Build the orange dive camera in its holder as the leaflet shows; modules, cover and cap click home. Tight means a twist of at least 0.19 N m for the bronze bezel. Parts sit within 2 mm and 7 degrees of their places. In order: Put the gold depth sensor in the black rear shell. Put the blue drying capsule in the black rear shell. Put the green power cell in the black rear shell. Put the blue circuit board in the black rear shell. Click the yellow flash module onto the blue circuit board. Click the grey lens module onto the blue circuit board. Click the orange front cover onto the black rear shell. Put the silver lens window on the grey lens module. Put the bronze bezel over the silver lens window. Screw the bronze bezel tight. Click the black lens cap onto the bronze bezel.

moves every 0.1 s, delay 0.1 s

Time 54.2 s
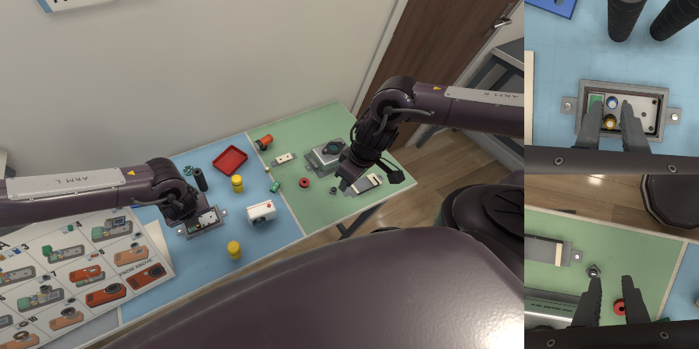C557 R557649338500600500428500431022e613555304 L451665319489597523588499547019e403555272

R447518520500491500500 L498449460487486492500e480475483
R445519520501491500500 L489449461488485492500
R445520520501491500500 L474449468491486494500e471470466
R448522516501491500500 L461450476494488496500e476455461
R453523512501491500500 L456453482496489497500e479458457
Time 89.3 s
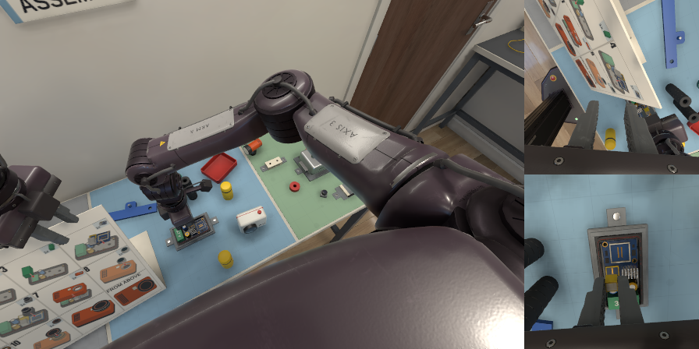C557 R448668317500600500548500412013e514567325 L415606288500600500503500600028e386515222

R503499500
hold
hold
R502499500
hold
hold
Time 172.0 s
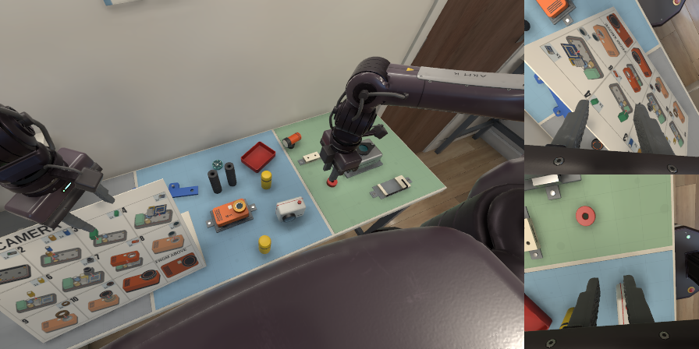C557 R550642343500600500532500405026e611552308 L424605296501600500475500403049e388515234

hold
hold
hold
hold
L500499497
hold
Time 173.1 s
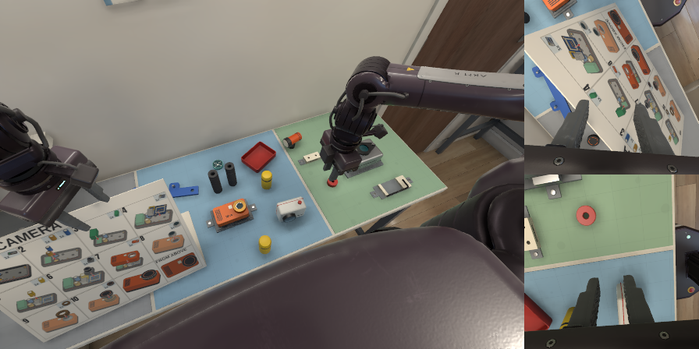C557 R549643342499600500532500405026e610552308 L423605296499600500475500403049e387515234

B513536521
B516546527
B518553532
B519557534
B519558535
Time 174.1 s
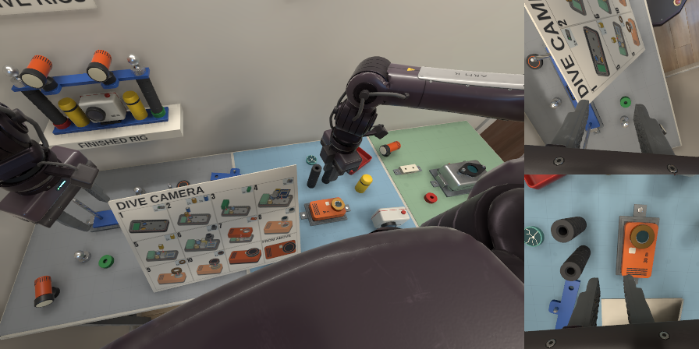C557 R551642342501600500532500405026e613552308 L425605296500600500475500403049e390514233

B505512508
hold
hold
hold
hold
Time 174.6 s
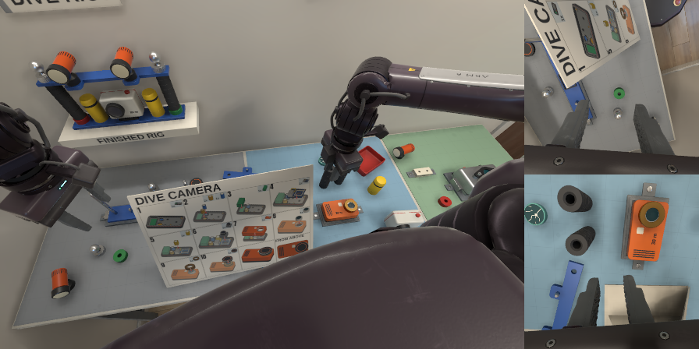C557 R550643342500600500532500405026e610552308 L424605296499600500475500403049e387514233

hold
hold
hold
hold
hold
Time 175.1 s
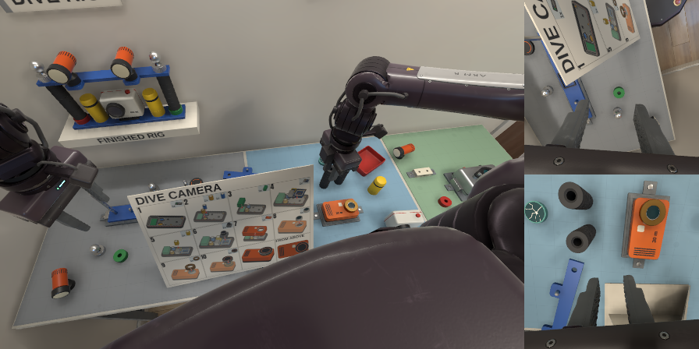C557 R551642343500600500532500405026e612552308 L424605296500600500475500403049e389515234

R501499501500501501537
R496499509500506502500
R491499519499513504500
R484500531499520508500
R476501538499526510500
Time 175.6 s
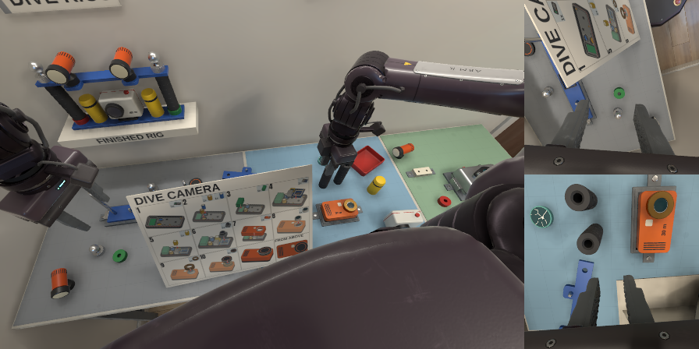C557 R547643351493600499513500401034e609552311 L424605296500600500475500403049e388515234

R464507534500529509500
R451511527501529507500
R443515519501527504500
R440517512502524502500e457509531
R439519505502520502500e454509528
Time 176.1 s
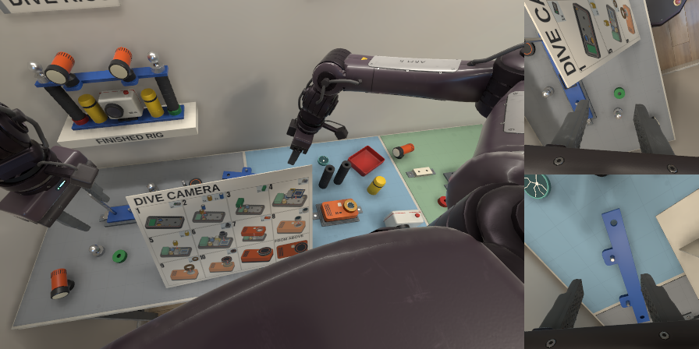C557 R520650365483598506463500407063e592555325 L424605296500600500475500403049e388514233

R440521501502517502500
R442524496502514502500
R443525493502512502500
R443525491502511502500
R443524490502510502500e445519506
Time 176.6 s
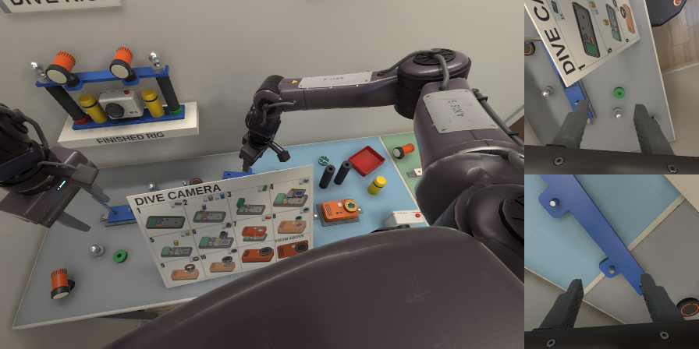C557 R488663364483598513439500421063e566565334 L424605296500600500475500403049e389514233

R443520490501510502500
R444515492501510501500
R448509493500511500500
R452502494499511499500
R459501493498509498500
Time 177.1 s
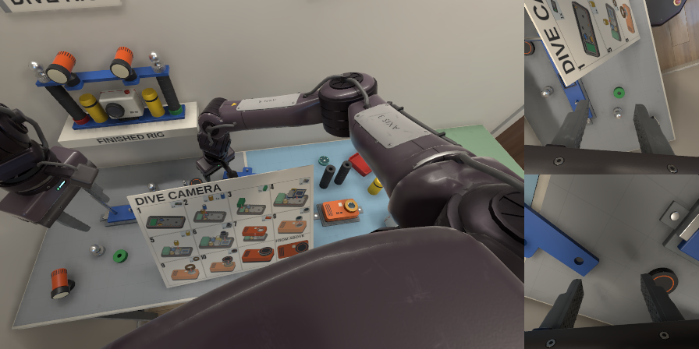C557 R456671359486598516423500436063e536574332 L425605295500600500475500403049e389514233

R464503491497506497500
R475507489496502497500
R485509489496498497500
R495506494
hold
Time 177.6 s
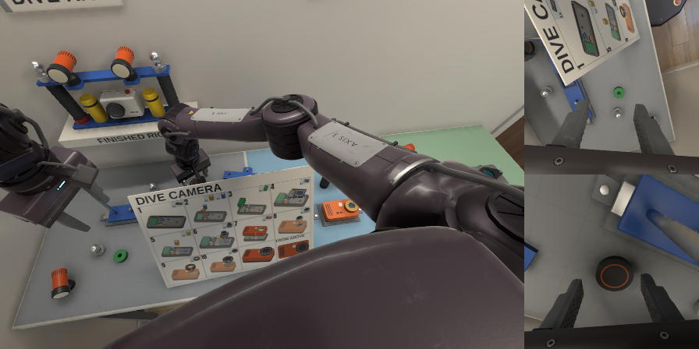C557 R446675355491599511422500437063e516576322 L425605296500600500475500403049e389514233

hold
hold
hold
hold
R500505499
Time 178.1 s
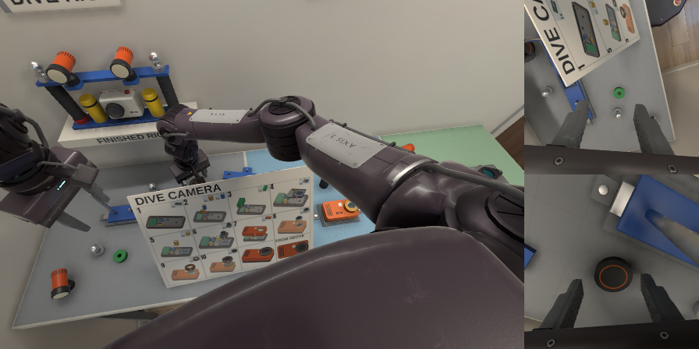C557 R446675355491599511422500437063e516576322 L425605295500600500475500403049e389514233

R500511499
R501512498
R502509499
hold
hold
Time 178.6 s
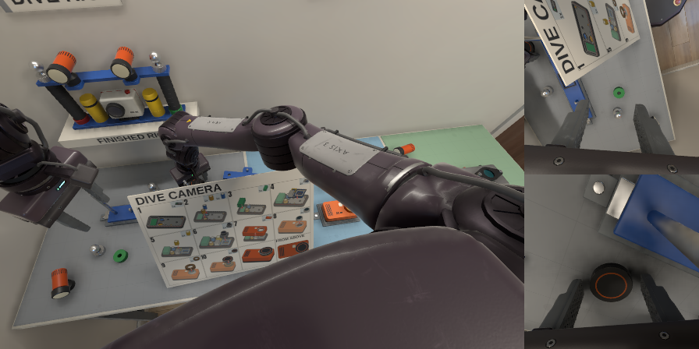C557 R445680355491599511422500437063e513579319 L425605296500600500475500403049e389514233

R502499499500500500478
hold
hold
hold
hold
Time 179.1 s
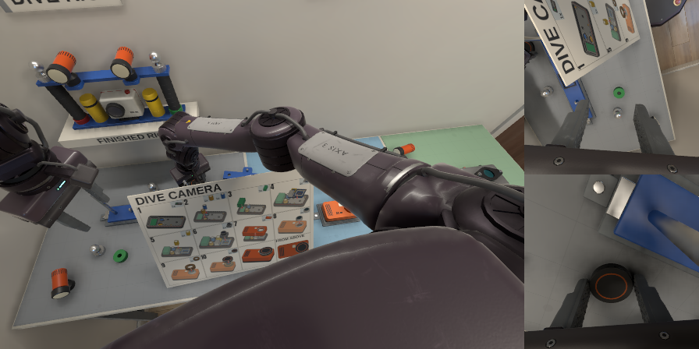C557 R445680355491599511422500437046e512579319 L425605296500600500475500403049e389514233

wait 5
R503498498
R504498498
hold
hold
R502499499
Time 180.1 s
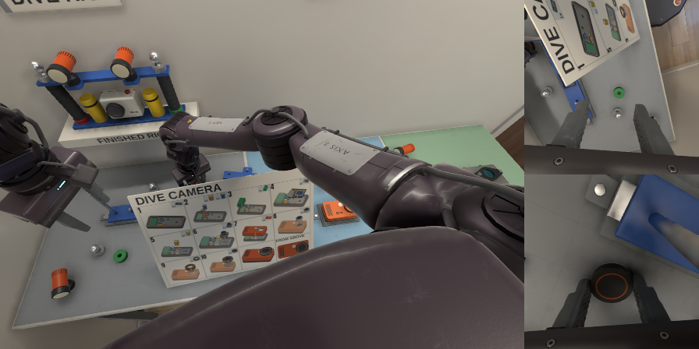C557 R445680355491599511422500437046e513579319 L425605296500600500475500403049e389514233

R502497499500500500490
R505489499500502500500
R510480501500504500500e513490512
R521477502500505500500e525487519
R531479503500505500500e534489521
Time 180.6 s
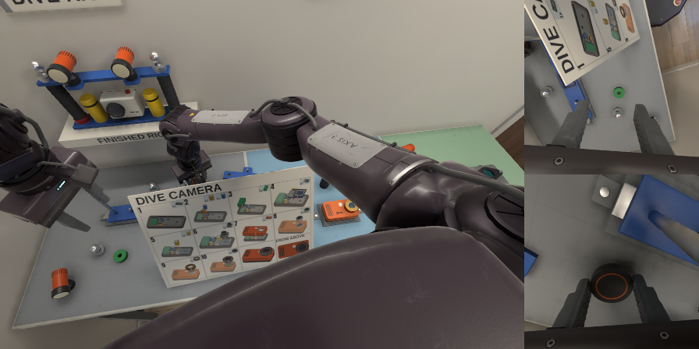C557 R450673356492599512419500441046e521575325 L425605296500600500475500403049e389514233

R538487503500500500500e539494518
R542495502499494500500e540495515
R545499502499489500500
R548497504500487500500
R551489506500485500500
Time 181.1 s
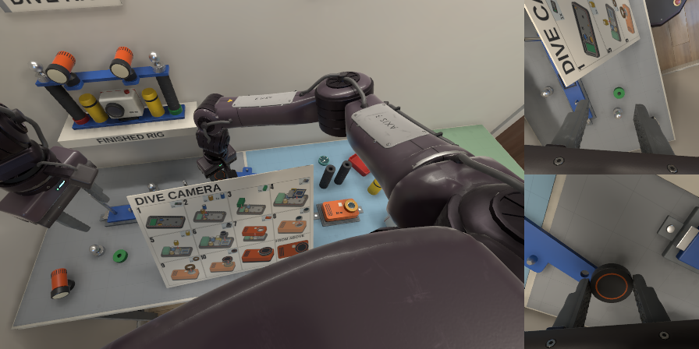C557 R472669358490599510427500432045e545571334 L425605295500600500475500403049e389514233

R553481508500483500500
R553473509500482500500
R552468510499482500500e548474497
R553468508499482500500
R555471505500482500500
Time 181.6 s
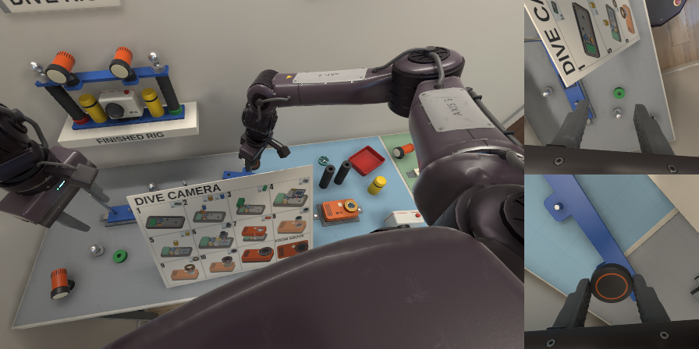C557 R501655364487599507454500411045e574560333 L424605295500600500475500403049e388514233

R557476500500483499500
R559480497500483499500
R560485492500483500500
R559489486499484500500
R555494479499486500500
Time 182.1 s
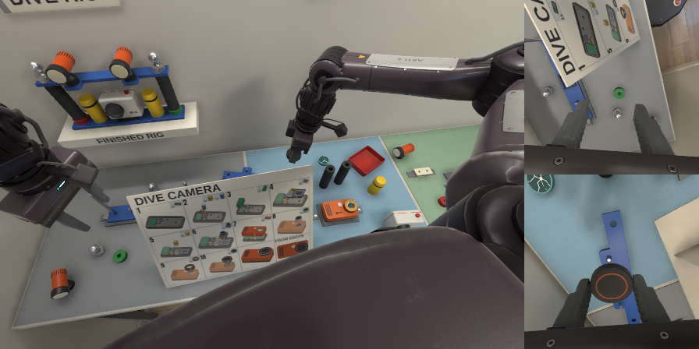C557 R533645361486599502485500401045e601554319 L424605296500600500475500403049e388514233

R551498473500487500500
R547503465500488499500
R544508460500489499500
R540516460500490500500
R536522463500492500500
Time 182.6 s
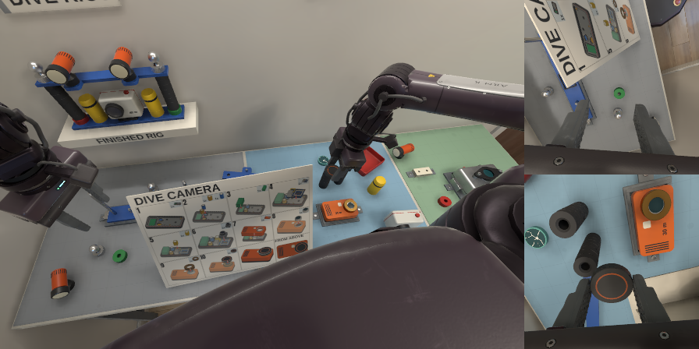C557 R559649343486599499507500400045e618552297 L424605296500600500475500403049e388515234

R531528468500493500500
R526530474500495500500e507500482 Le501499502
R519525481500497500500
R512517488500498500500
R506509493
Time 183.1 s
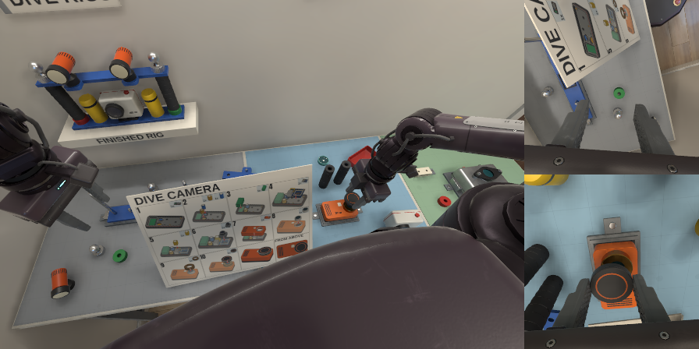C557 R571663331486599497516500401045e622552288 L424605296500600500475500403049e388514234

hold
hold
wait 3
R497499499
hold
R498499499
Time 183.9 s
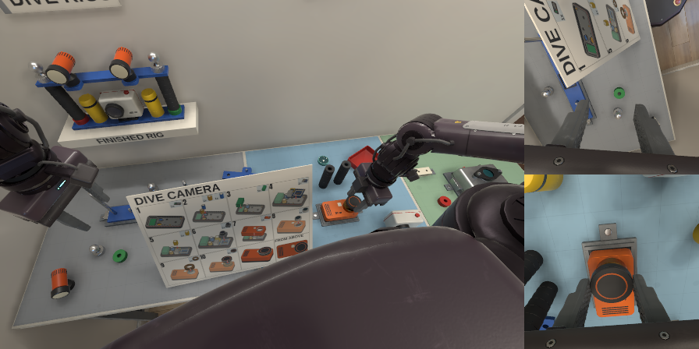C557 R571664331486599497516500401045e622552288 L424605296500600500475500403049e388514234

hold
hold
hold
R499503498
R499506497
R499506498
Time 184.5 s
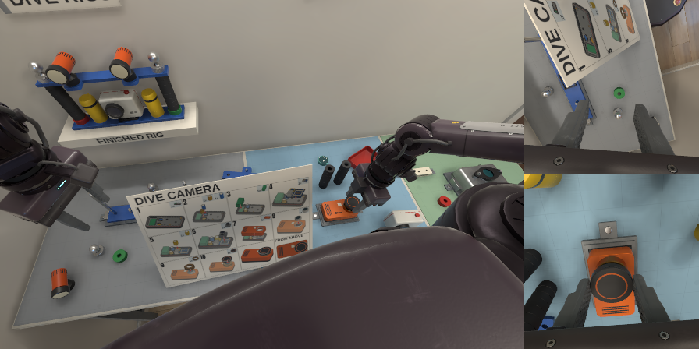C557 R571666331486599497516500401045e622552289 L424605296500600500475500403049e388514234

R499504498501500500500
hold
hold
hold
R500500500
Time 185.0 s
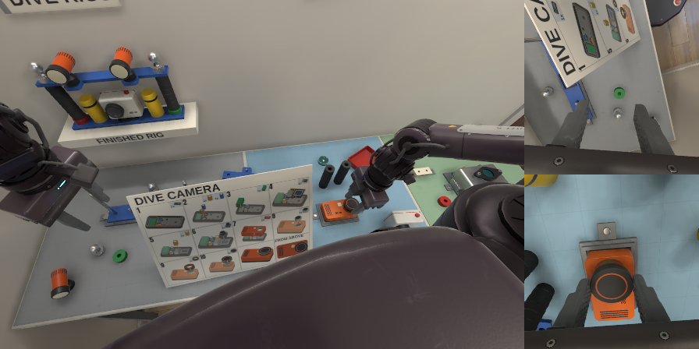C557 R571666330486599498516500401045e622552289 L424605296500600500475500403049e388514234

R500500500500500499500
R500501499
R499502499
R499503499
R500503499
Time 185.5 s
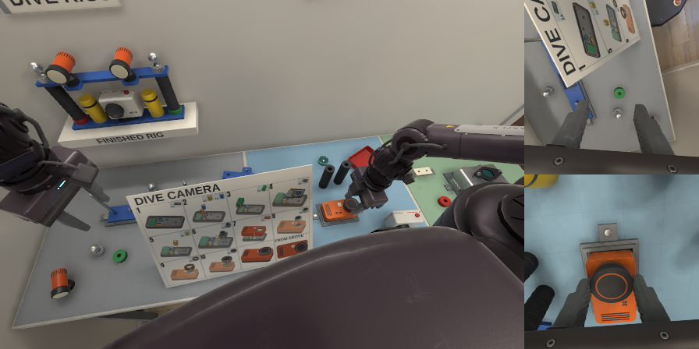C557 R571668331487599498516500401045e621552291 L424605296500600500475500403049e388514234

R500502498
R500502498
hold
hold
R500503499
R500505499
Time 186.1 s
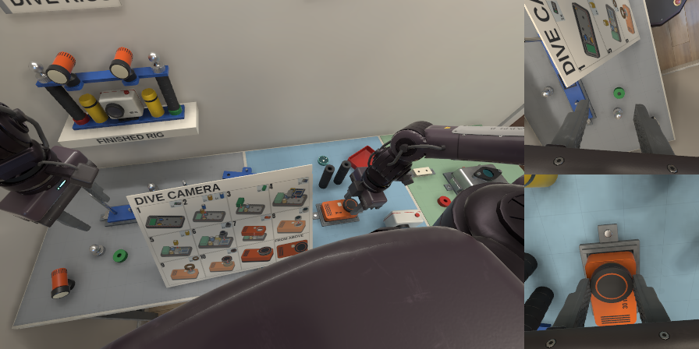C557 R571669331486599498516500401045e621552291 L424605296500600500475500403049e388514234

R500506499
R500508499
R500509499
R500510499
R500510499
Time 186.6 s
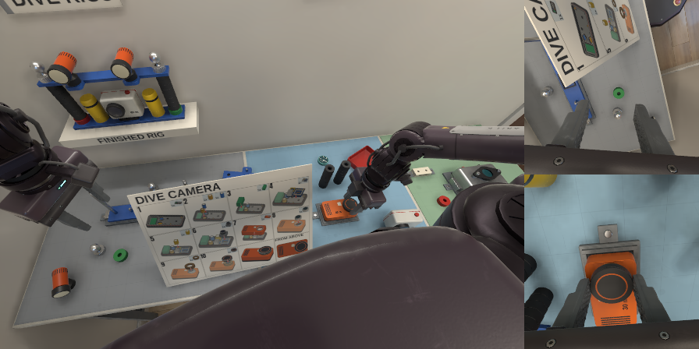C557 R571670332487599498515500401046e621553293 L424605297500600500475500403049e389515235

hold
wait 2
R500503499
R500500499500500500510
R500499499500500500509
hold
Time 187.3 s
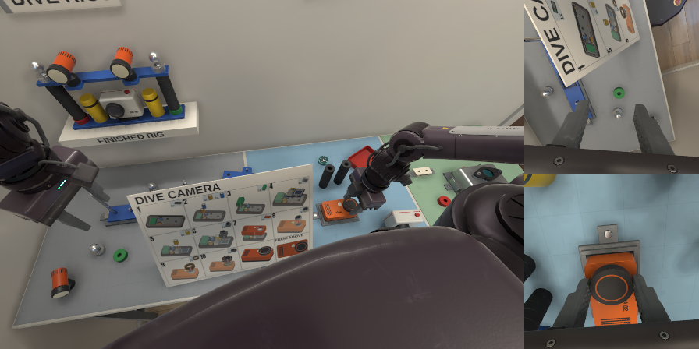C557 R571670331487599498515500401046e621553292 L424605296500600500475500403049e388514234

hold
hold
hold
R500497498
R500489499
